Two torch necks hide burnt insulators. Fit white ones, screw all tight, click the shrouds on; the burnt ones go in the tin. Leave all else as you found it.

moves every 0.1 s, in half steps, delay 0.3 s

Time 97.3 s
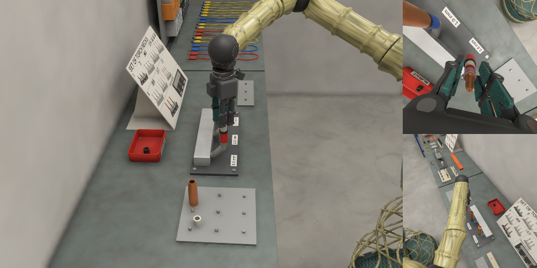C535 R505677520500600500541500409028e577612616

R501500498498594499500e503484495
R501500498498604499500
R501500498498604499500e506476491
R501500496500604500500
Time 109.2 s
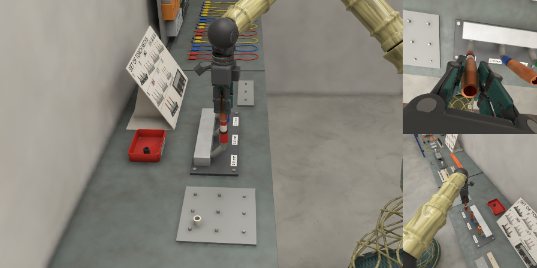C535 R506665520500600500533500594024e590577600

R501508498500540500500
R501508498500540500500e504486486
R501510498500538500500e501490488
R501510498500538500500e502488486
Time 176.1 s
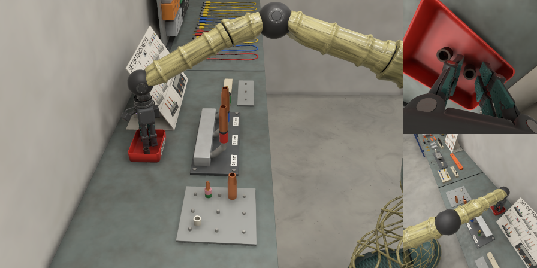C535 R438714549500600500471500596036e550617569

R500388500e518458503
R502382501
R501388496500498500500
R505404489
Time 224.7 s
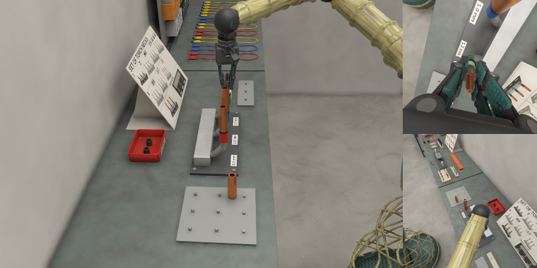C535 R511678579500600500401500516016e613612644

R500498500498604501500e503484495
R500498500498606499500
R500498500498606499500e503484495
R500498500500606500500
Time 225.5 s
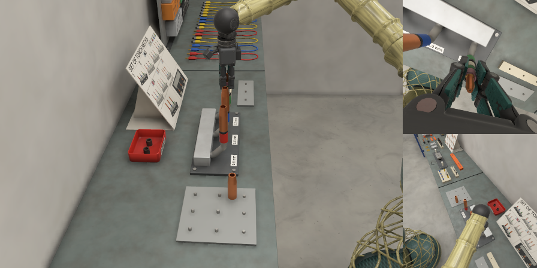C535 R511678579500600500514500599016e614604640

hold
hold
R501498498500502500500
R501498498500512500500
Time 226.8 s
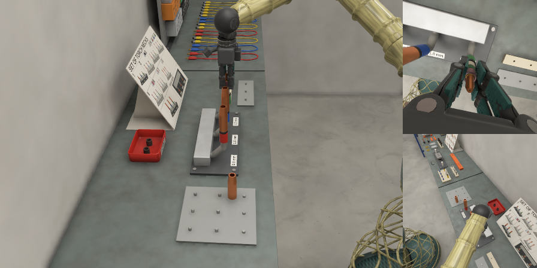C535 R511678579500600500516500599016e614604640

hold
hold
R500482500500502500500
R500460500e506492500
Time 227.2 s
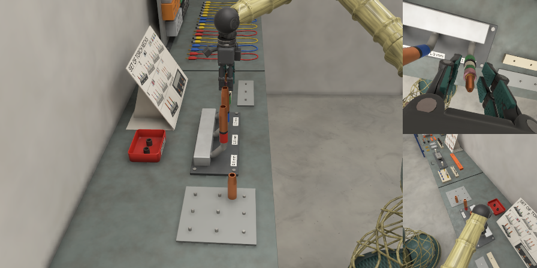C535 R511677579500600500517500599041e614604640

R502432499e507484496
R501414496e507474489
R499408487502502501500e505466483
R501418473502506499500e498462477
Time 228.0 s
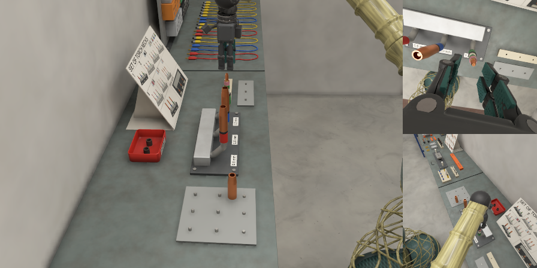C535 R511652574500600500523500597041e615594635

R496494373500536500500e457446429
R496504373498536499500e456450424
R496510375498538499500e457454420
R496512375498538501500e456458416
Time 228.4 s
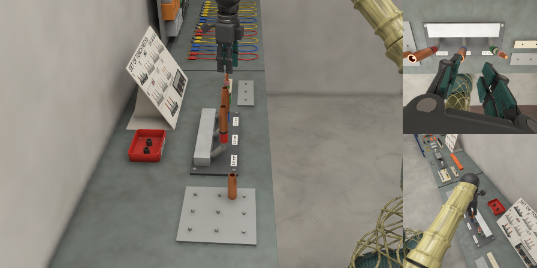C535 R511647549500600501545499589041e606581620

R496518375498538501500e455462414
R496522375498538499500e454466409
R495530377498538499500e455470405
R495540379498538501500e455476403
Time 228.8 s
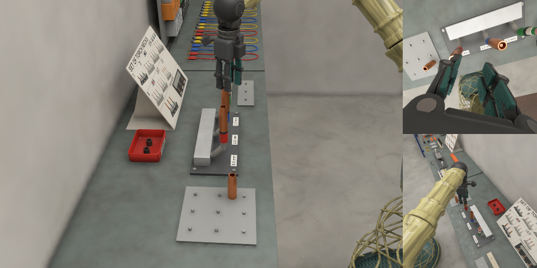C535 R510650522500600501568499573041e597572602

R495552385498538501500e457484404
R498562392498536501500e457492406
R496580404498538501500e456502410
R496594420498538501500e456508416
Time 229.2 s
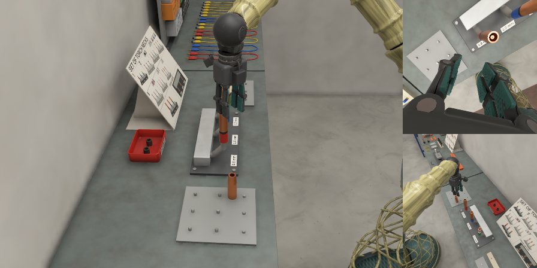C535 R510658496500600501586499551041e588566580

R498600444498532501500e460516432
R499596465498526501500e464518449
R500576484498520501500e473518468
R499550496500512500500e484512483
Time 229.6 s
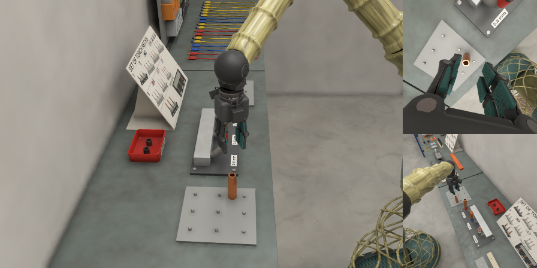C535 R509677479500600501596499527041e579567561

R500526500500506500500
hold
hold
hold
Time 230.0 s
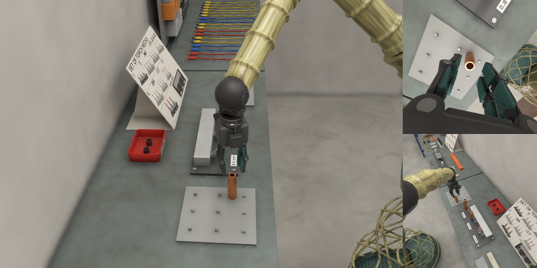C535 R509689476501600501599499517041e575570556

R500512500
R501528498
R501546498
R500556500e479522494
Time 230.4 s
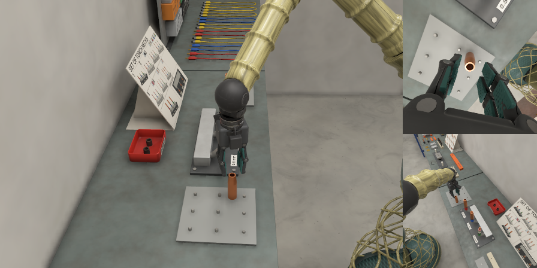C535 R509690476500600500599500517041e574570556

R502560501498500501500e476526496
R502556501e479522492
R500542500e484518492
R501528498
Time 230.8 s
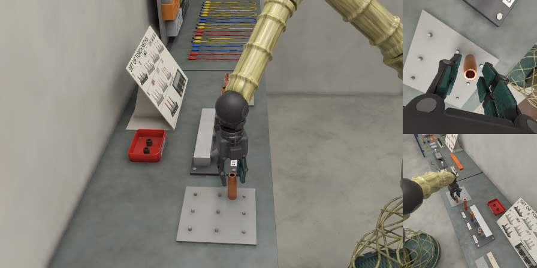C535 R509701476500600500599500517041e570575554

hold
R502504501
hold
hold
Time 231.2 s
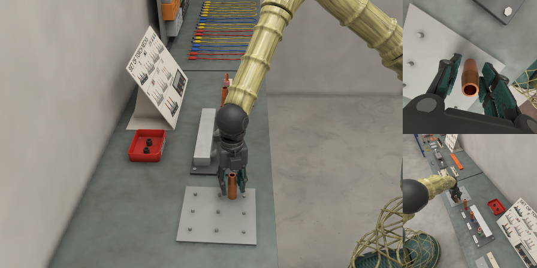C535 R509708476500600500599500517041e568577552

R501498498500500500460
R501498498500500500460
R501500498500500500460
R500500500
hold
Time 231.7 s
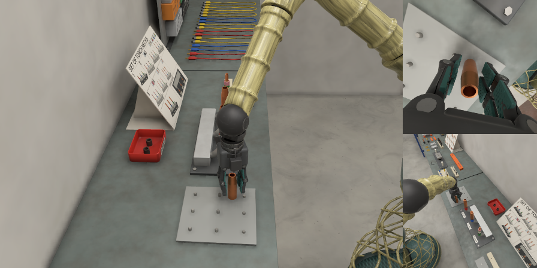C535 R510708476500600500599500517033e568577552

hold
R500484500
R500464500500498500500
R499434502500494500500e524478521
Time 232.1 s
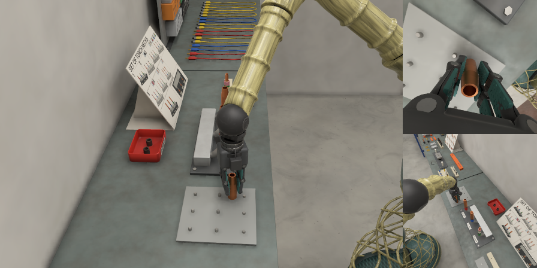C535 R510708476500600499599500517024e568577552

R501410504502492501500e531472531
R501394513502484501500e537470541
R501384521500478500500e541470548
R502382532501472498500e540476558
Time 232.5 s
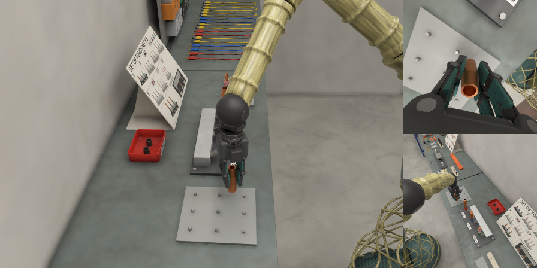C535 R509696477500600500598501520024e573573556

R501384542501466498500e539484564
R500394556500462500500e540490568
R501400566500462500500e541494573
R504408578502462499500e540500577
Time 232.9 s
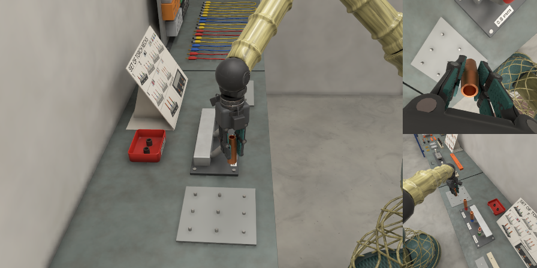C535 R510671483500600500592500540024e581567569

R504418588502462499500e541506579
R503430598502462501500e542514584
R503440606502462501500e542520585
R503452613502464499500e540524583
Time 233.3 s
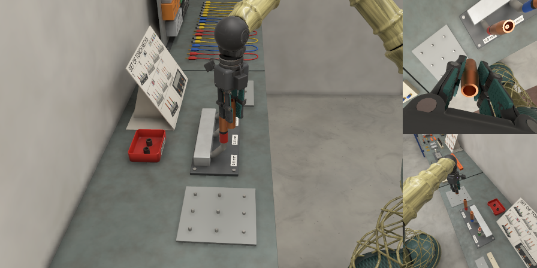C535 R510651499500600499577501564024e590567586

R503462615502464499500e541530581
R502470616500462500500e539534579
R504474619502462501500e539538579
R503480621502462499500e538542574
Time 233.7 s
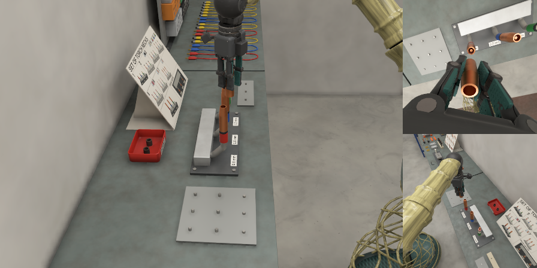C535 R510641523500600500556500583024e599572604

R503488621502462499500e537546570
R503496621502462501500e538548568
R504506619502464501500e537550564
R503522613502468501500e532552558
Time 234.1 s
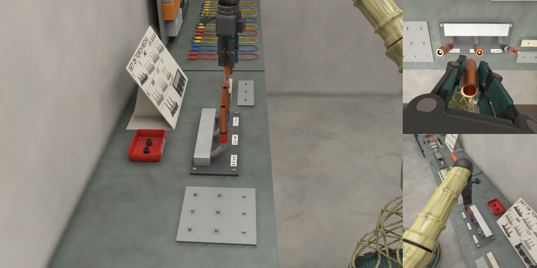C535 R511636549500600499531501595024e607582621

R503542600502472499500e529554553
R503562575502478499500e520552542
R502576548502486501500e512548534
R500574523502492501500
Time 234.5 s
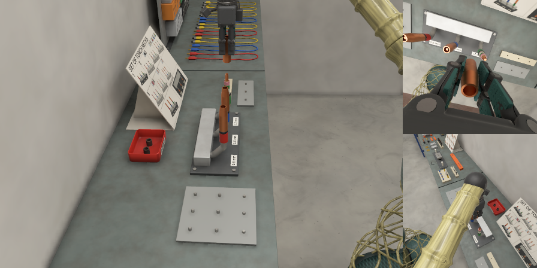C535 R511641573500600499507501600024e614593634

R500566508
R500550500
R501536498
R502518499
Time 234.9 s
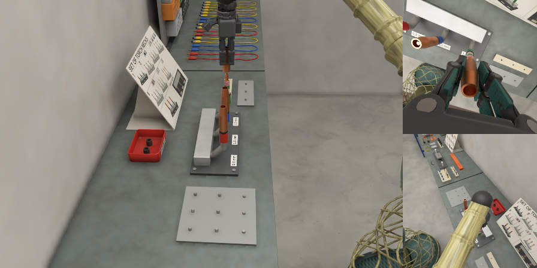C535 R511657580500600500500500600024e615601639

hold
hold
hold
hold
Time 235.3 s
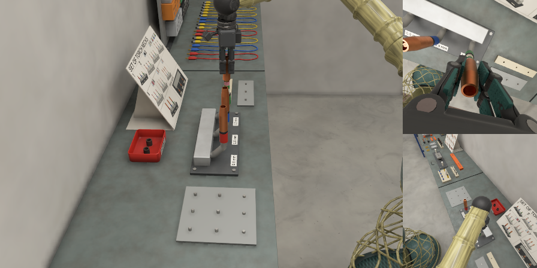C535 R511662580500600500500500600024e615602640

hold
R501498498
R499498496
hold
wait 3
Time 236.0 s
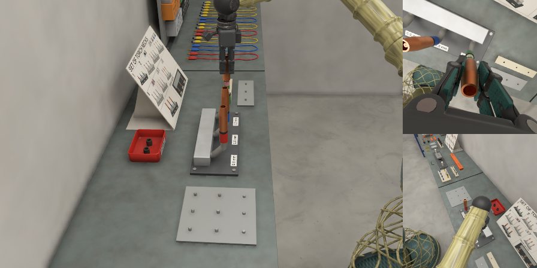C535 R511662579500600500500500600024e615602640

R502500499
R504504499500502500500
R504506499500516500500
R502508499500532500500e501504502
R501508496500538500500
R499510498500540500500
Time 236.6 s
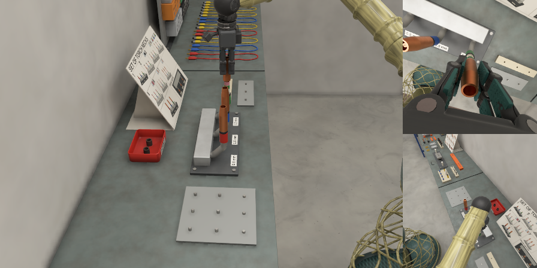C535 R512663580500600500505500600024e615602640

R499510498500540500500
R501510498500538500500
R501508498499538502500
R501508498499540502500e502500501
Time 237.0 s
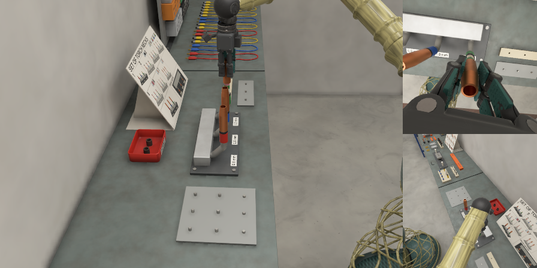C535 R511665579500600500534500594024e615601640

R502510499498540499500
R501510498498538499500
R501510498500538500500
R501510498500538500500
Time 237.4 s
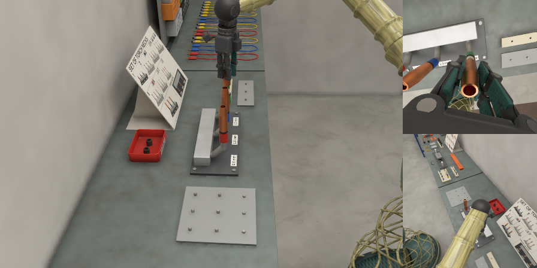C535 R512668579500600500560500580024e616601639

R501508498500538500500e499496498
R501508498500540500500e497496497
R501510498500540500500e499494498
R499508498500538500500e499494496
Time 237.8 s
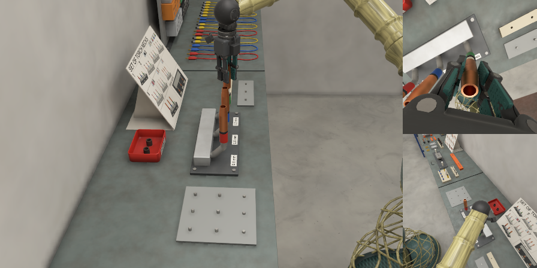C535 R512670579500600500580500560024e615599639

R501508498500530500500
R501508498500520500500
R501510498500510500500
R501510498
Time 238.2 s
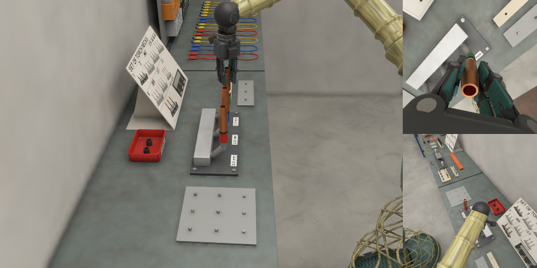C535 R511673579500600500593500536024e615598638

hold
hold
hold
R501508498
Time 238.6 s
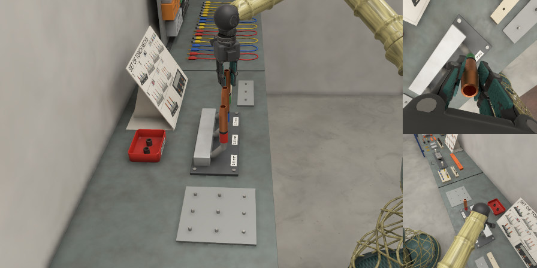C535 R511675579500600500595500532024e615598637

R501518498
R501520498
R501520498
R501522498
R501520498
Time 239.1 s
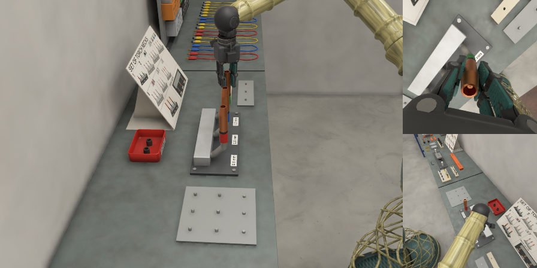C535 R511676579500600500595500532024e614598637

R501506498
R501494498e501504502
R501490496
hold
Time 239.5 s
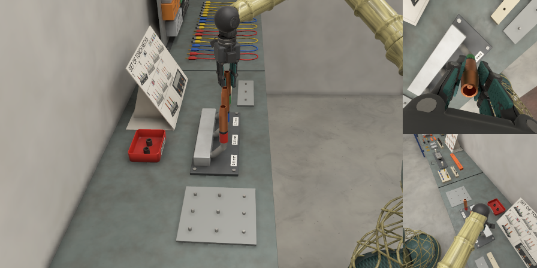C535 R511676579500600500595500532024e615598637

hold
R501494496500500500525
R501498496
hold
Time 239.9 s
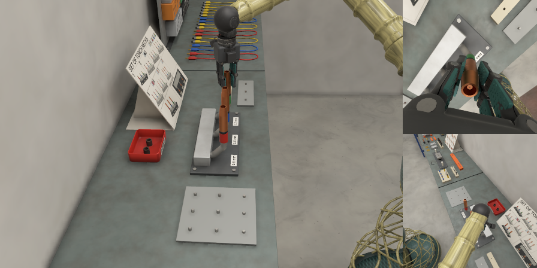C535 R511676579500600500595500532024e615598638

hold
hold
hold
hold
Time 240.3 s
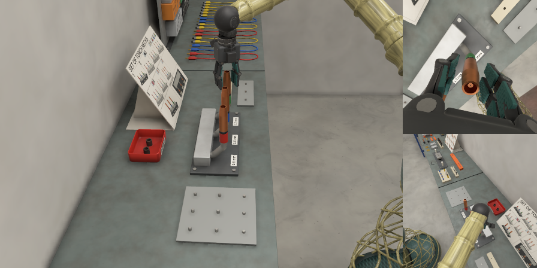C535 R511676579500600500595500532049e614598638

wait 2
R501482498
R501462498
R501434498e511482497
R502414499e514478493
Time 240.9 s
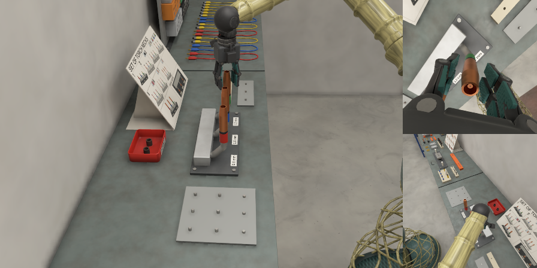C535 R511676579500600500595500532049e615598637

R509400498e519472492
R520396495e525470492
R539406494500502500500e535476501
R553426493e541486509
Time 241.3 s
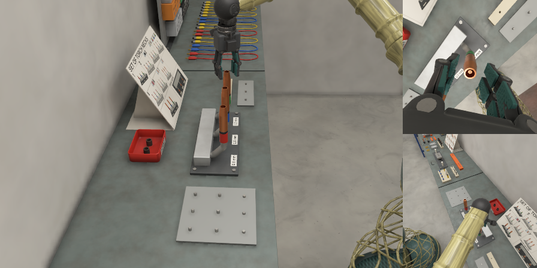C535 R512663579500600500595500532049e617595637

R549450494e536494512
R536472495
R518488494
R507496498
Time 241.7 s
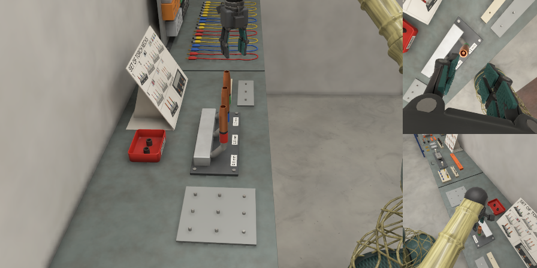C535 R520642578499600500595501531049e626590638

hold
hold
hold
hold
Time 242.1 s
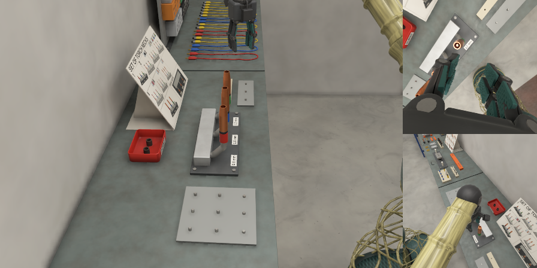C535 R524639578500600500595501531049e628590638

hold
hold
hold
hold
